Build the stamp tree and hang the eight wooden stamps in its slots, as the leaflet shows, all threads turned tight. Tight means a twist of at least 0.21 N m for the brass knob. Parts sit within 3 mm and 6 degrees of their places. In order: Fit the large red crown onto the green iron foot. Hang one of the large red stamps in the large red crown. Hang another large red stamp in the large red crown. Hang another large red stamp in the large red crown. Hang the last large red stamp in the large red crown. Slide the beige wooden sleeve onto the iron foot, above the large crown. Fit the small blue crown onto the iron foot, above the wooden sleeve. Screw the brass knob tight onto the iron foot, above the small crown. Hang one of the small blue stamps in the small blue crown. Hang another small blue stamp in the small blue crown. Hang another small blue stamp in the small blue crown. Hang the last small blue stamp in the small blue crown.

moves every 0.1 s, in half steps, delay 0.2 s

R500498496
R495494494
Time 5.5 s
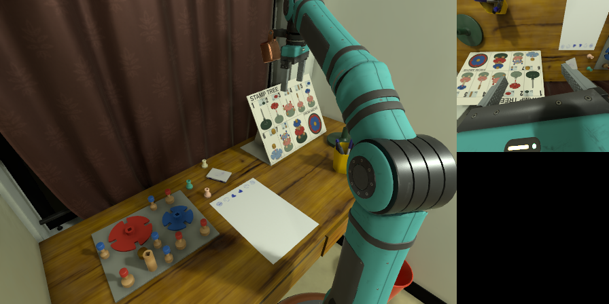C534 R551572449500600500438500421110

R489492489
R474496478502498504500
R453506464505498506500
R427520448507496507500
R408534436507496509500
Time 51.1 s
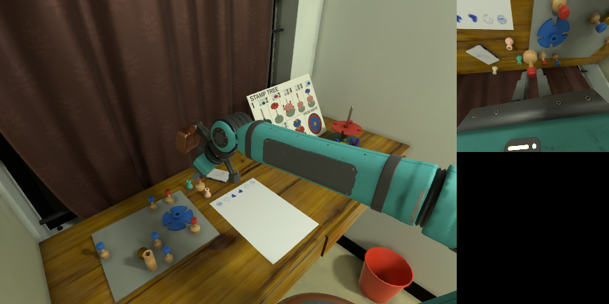C534 R474620392452582532443500418017

R628500589500506496500
R628502587500506496500
R630502587500506496500
R630502585500506496500
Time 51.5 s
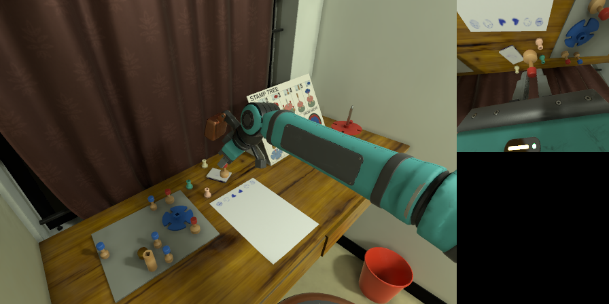C534 R493619407454583533441499419017

R630504585500506496500
R632506583
R632506583498506496500
R634508581
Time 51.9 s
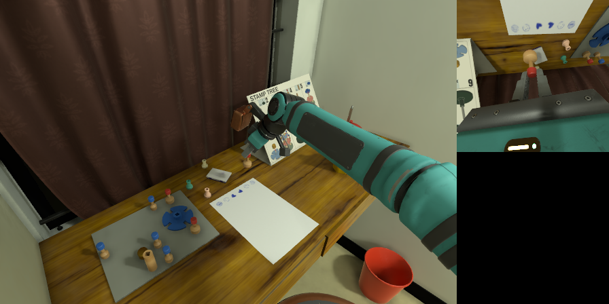C534 R515620422456583534439500421017

R634508581
R633508579500504498500
R635510577500504496500
R635512575
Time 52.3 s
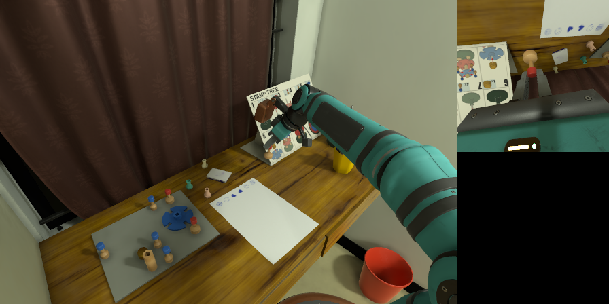C534 R533621433458584534437500422017

R637514572498504496500
R637514572
R637516570498504498500
R638516568500504498500
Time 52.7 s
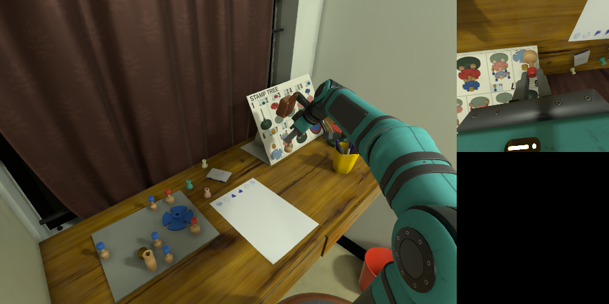C534 R557623446459585534436500423017

R638518566
R638518564
R638520562500502498500
R638522560
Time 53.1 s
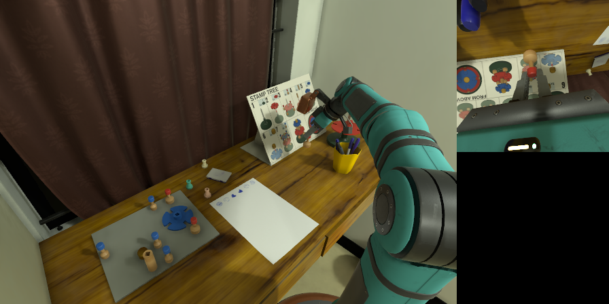C534 R578625457460585534434500425017

R638522558500504498500
R629524557
R617522554
R590520546
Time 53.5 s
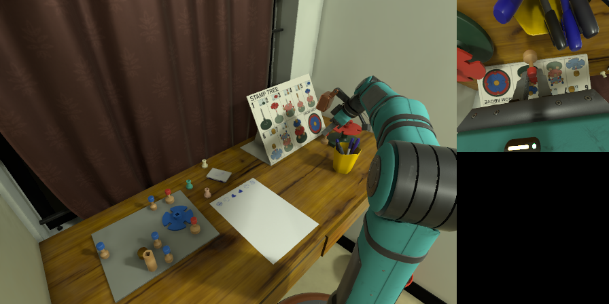C534 R600629467461585535433500425017

R563516535
R536508519
hold
hold
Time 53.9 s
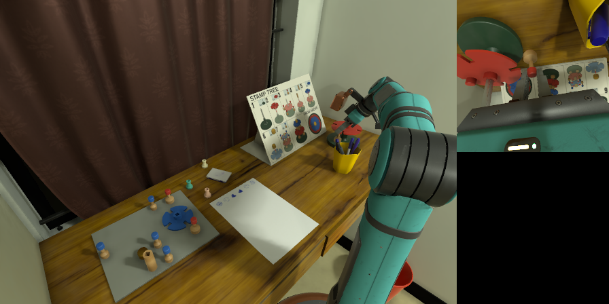C534 R613632474461585535433500426017

hold
hold
hold
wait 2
R500496496
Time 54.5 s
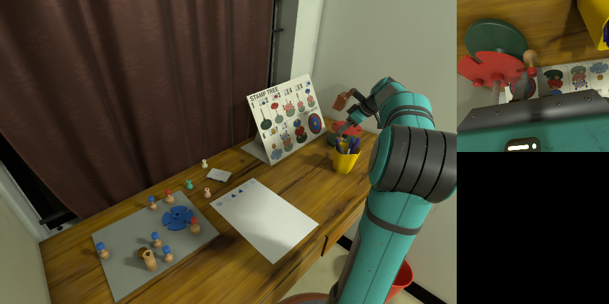C534 R615633475462585535433500426017

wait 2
R504498502
R509498507
R513498513
R516498517
R516498519
R518500519
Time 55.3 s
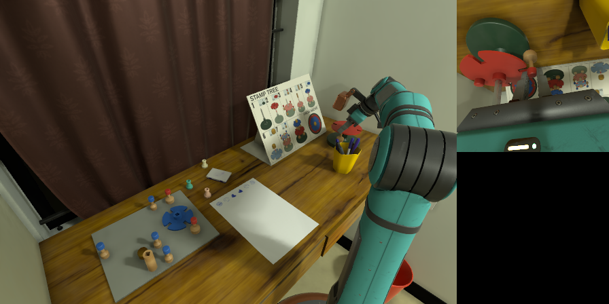C534 R616633476462585535433500426017

R515502515
R511504509
hold
R502500500
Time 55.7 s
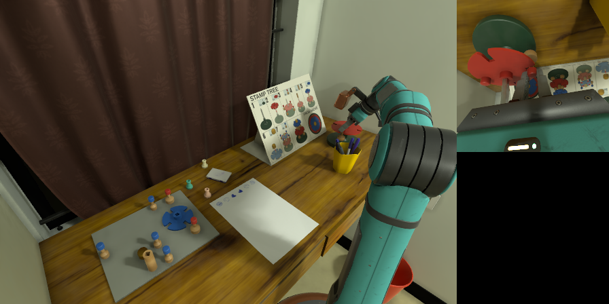C534 R619633479462585535433500426017

hold
hold
R500498498500500502515
hold
hold
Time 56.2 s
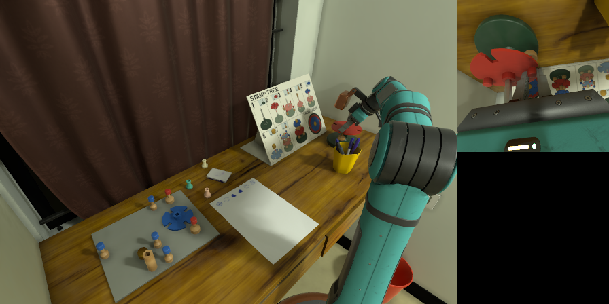C534 R619634480462585535433500426017

hold
R502490496
R503480494
R499468486
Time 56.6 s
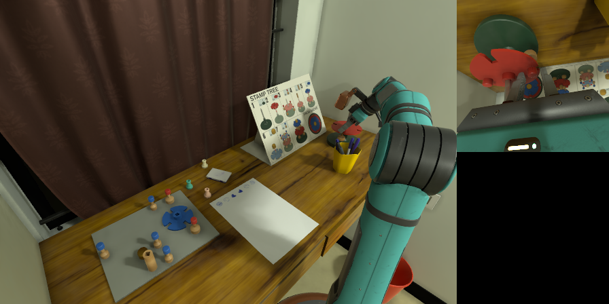C534 R619634480461585535433500426032

R488460475
R462458459500502498500
R435460443500504498500
R408470430500506498500
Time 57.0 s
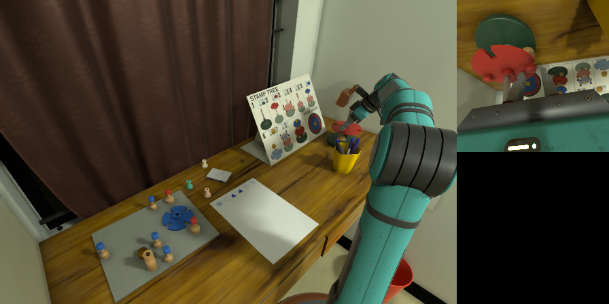C534 R618629477461585535433500426032

R391478419500506498500
R382486416498506498500
R380490414
R378494412498504500500
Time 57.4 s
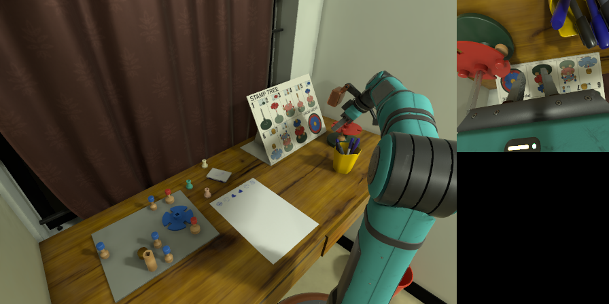C534 R602625466464586536430501428032

R378496412498504500500
R378496410500506500500
R378496410500506500500
R380498408500506500500
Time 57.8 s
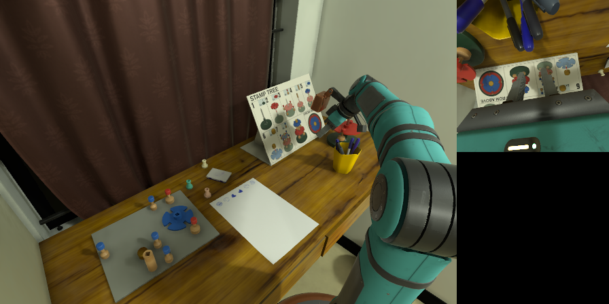C534 R585625455465586536429500430032

R380500408498504500500
R382500408498504500500
R382500408498504498500
R381500406
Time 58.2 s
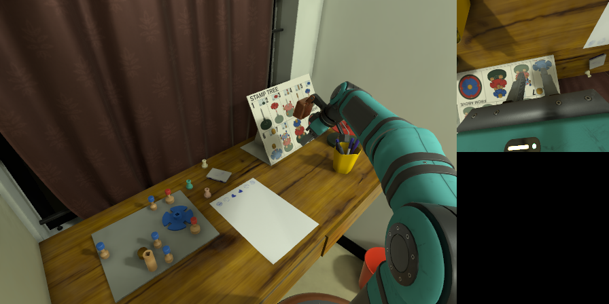C534 R566625441466587537426500432032

R381500406498504500500
R381500406498504500500
R382502408498504500500
R381502406498504500500
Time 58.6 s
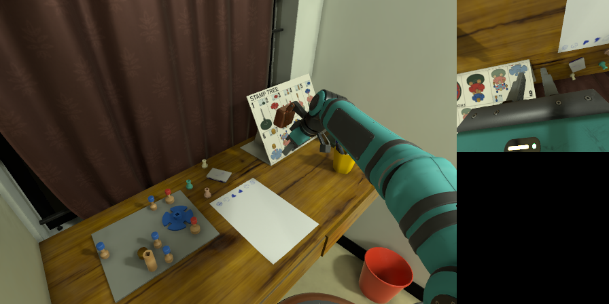C534 R547625427468587537425501434032

R382502408500504500500
R384502408500504502500
R386504408498504502500
R388502409498504502500
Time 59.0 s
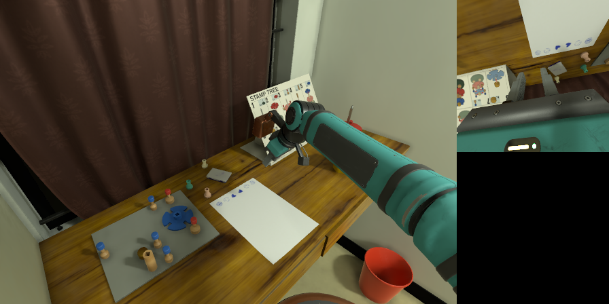C534 R528626413470588537423501436032

R390504411498504500500
R392502413
R392504415498504500500
R392504415
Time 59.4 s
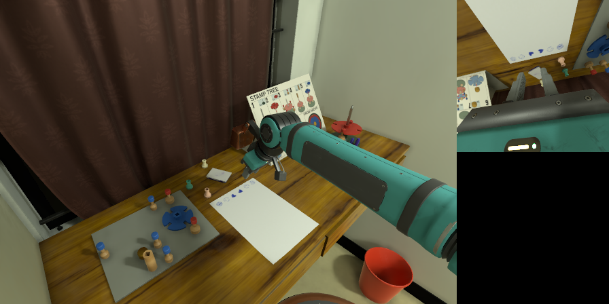C534 R508627397472588537421501438032

R390506413498504500500
R388506413
R386510412498504500500
R384514412
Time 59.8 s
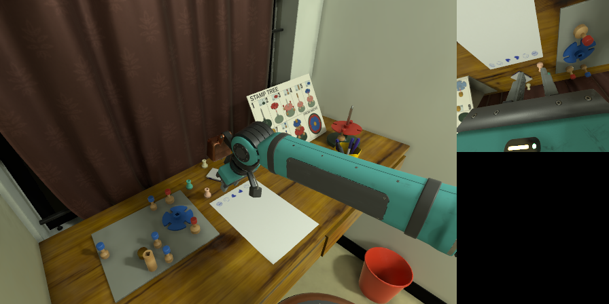C534 R491628384473589538420501440032

R393522419498504500500
R406528430
R432534452
R455534472
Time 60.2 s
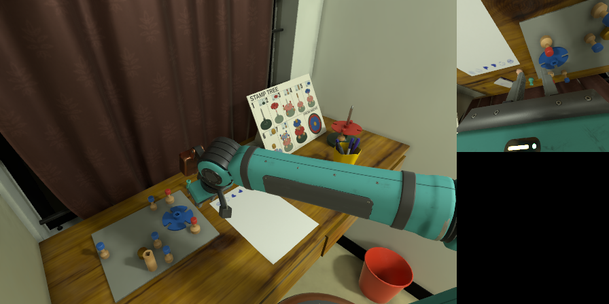C534 R476631372474589538419501442032

R477526486498500502500
hold
hold
hold
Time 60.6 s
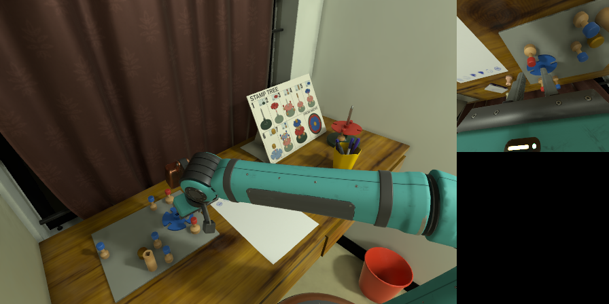C534 R468636368474589538418501442032

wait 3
R502498500
R502498502
hold
hold
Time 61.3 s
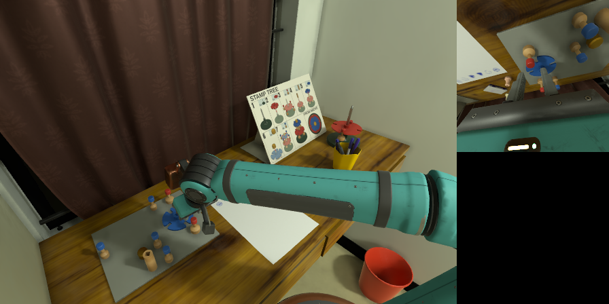C534 R468636368474589537418500442032

hold
R502506500
R502516502
R502528504
R500534504
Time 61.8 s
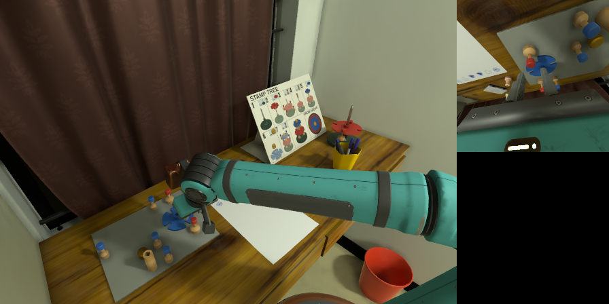C534 R468637368473589537418500442032

R500530504
R498522502
hold
R500506500
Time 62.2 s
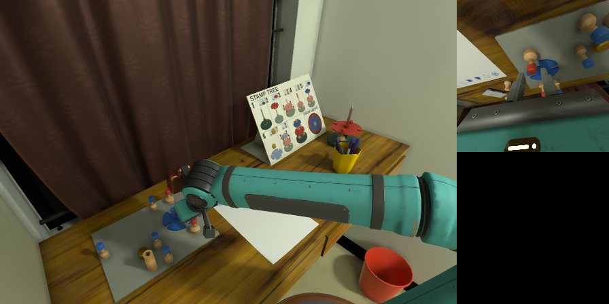C534 R468642369474589537418500442032

hold
hold
R502498498500500500468
hold
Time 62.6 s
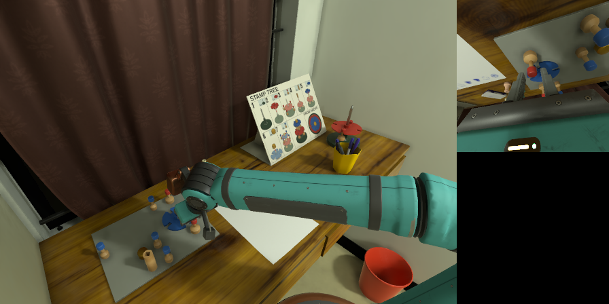C534 R468643369474589537418500442032

hold
hold
R502498500
hold
hold
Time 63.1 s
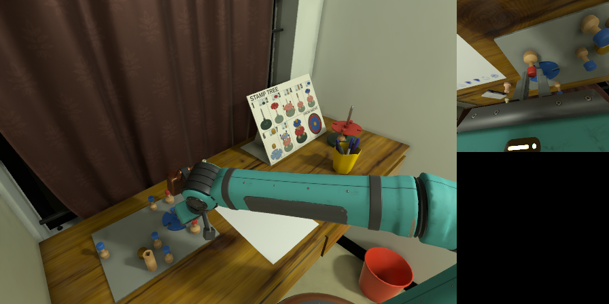C534 R468643369474589537418500442017

R502486500
R504472502
R515460513500502500500
R531452529500506500500
R555450555500510500500
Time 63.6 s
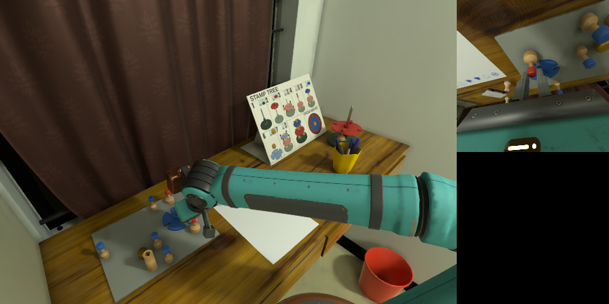C534 R468640370474589537418500442017

R577452578500512500500
R592458592500514498500
R601464602500516498500
R605468603500518498500
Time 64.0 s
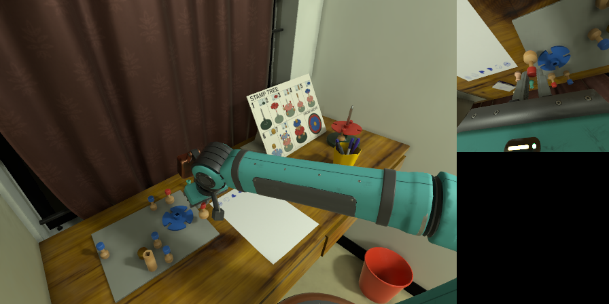C534 R478633380476589538415499447017

R610472605502518498500
R612474605502518498500
R614476604502518498500
R613478603500520498500
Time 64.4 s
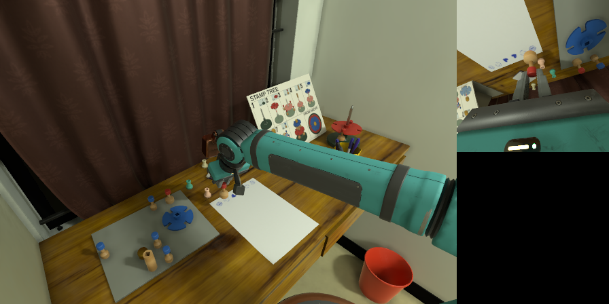C534 R492629394479590539411499454017

R615480600500520498500
R617482598500520498500
R619480598502518498500
R621482596502518498500
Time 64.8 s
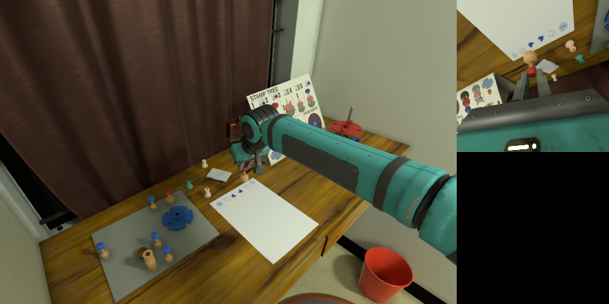C534 R510626410483590540407499463017

R623484594502520498500
R624484591500520498500
R626484589500520498500
R628486587500520498500
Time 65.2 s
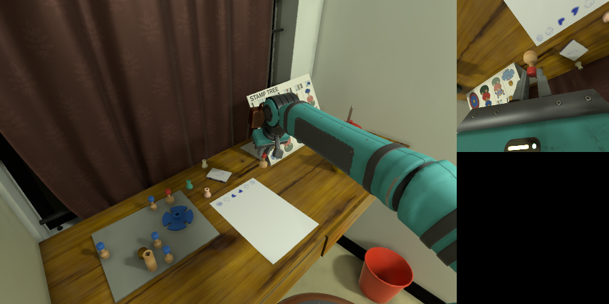C534 R530623427488590542404500473017

R630486585500520500500
R632488581500520498500
R633488579500522498500
R635492575500522498500
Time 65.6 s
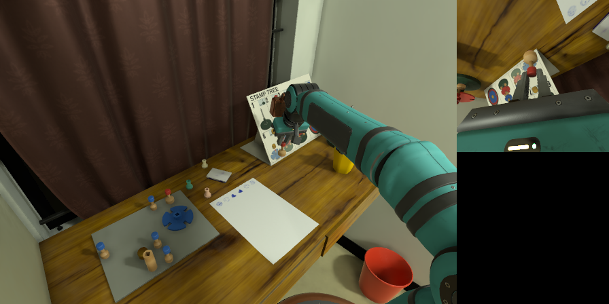C534 R550621440492590543401499484017

R638492568500522498500
R640494564500522498500
R644496558500524498500
R645498552500524498500
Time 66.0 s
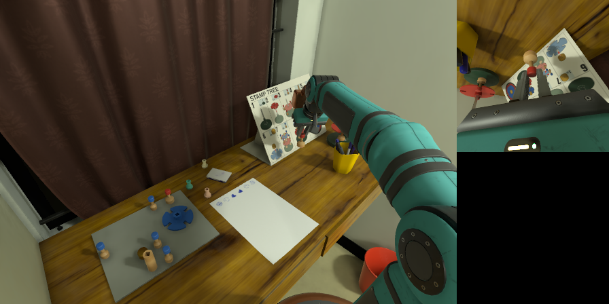C534 R569620450497590543400500494017

R648502543498526498500
R648504537498526498500
R649508531498526498500
R649510527500528498500
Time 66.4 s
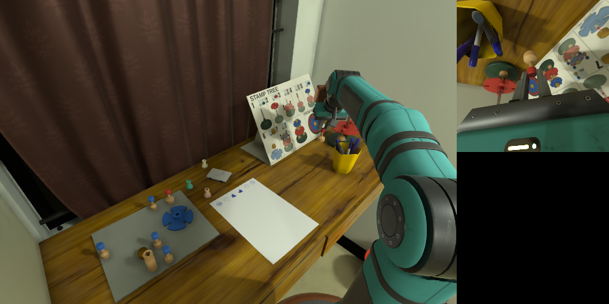C534 R594620459503591542400500508017

R651514525500528500500
R649518527502530500500
R647524531502532498500
R640530538504534498500
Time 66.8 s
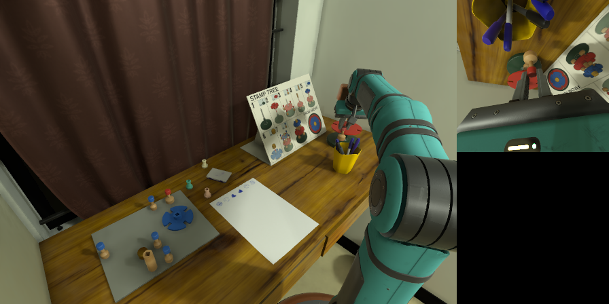C534 R617622463509591540403499523017

R630534545506534495500
R609538551506532495500
R583538553506528495500
R548532548506520495500
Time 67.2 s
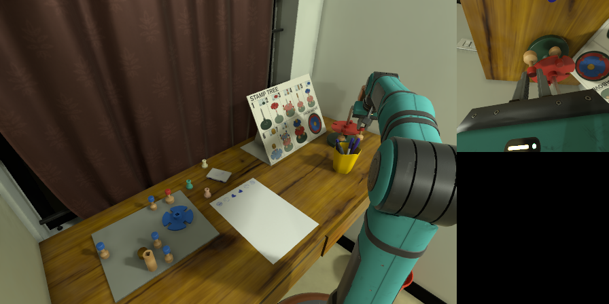C534 R636627469516590540407500538017

R521524538504512498500
R506512522
hold
R500500502
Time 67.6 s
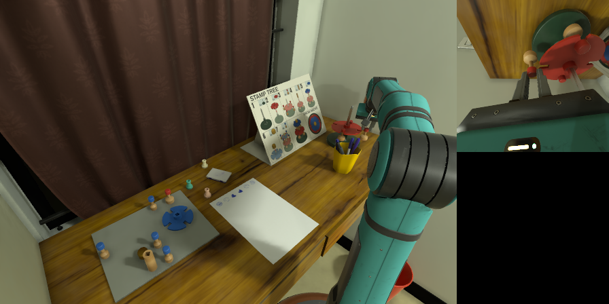C534 R644632476522589540412500548017

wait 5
R500496496
hold
hold
R494498501
R488498505502502500500
R483498512
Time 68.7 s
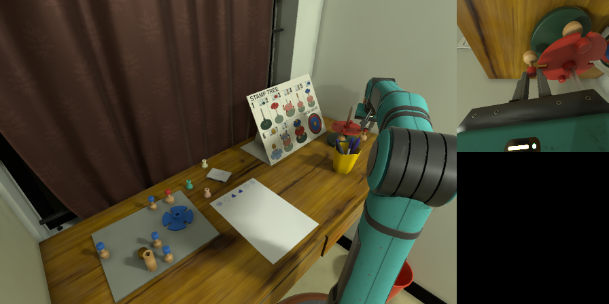C534 R644633477522589540412500548017

R479498514
R477498516
R479500514
R483502512
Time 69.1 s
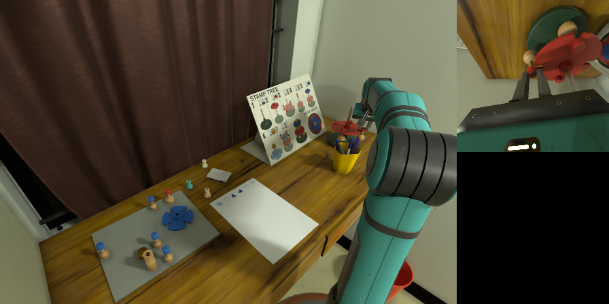C534 R642633479523589540413500549017

R489504507
hold
hold
hold
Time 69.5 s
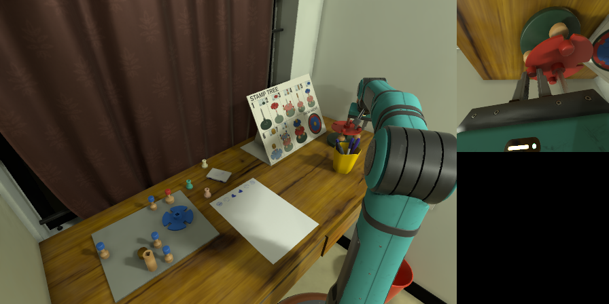C534 R639633481523589540413500549017

R500498498
hold
hold
R500498498500500500515
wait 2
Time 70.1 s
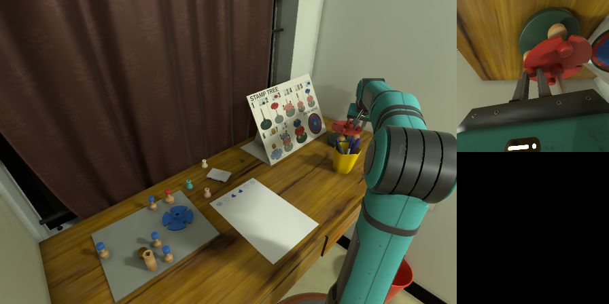C534 R638634482523589540413500549029

hold
R499490494
R497478492
R484464483500498500500
R464454475502494500500
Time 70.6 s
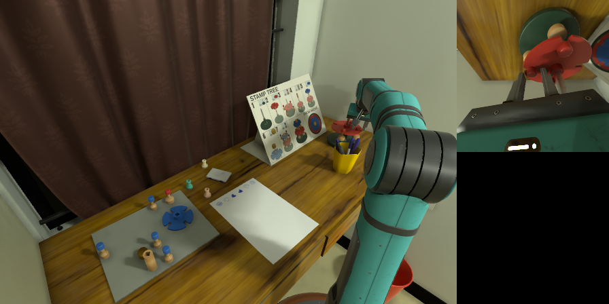C534 R638634482523589540413500549032

R432450462502492498500
R403452450502488498500
R381460442502484500500
R366470439502482500500
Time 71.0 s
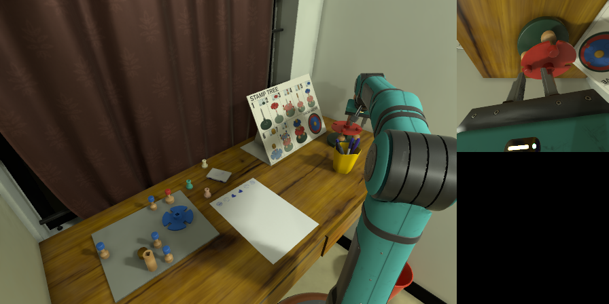C534 R630626477522588542411500546032

R360478438502482500500
R358484438502482500500
R358488436502480500500
R358490436502480502500
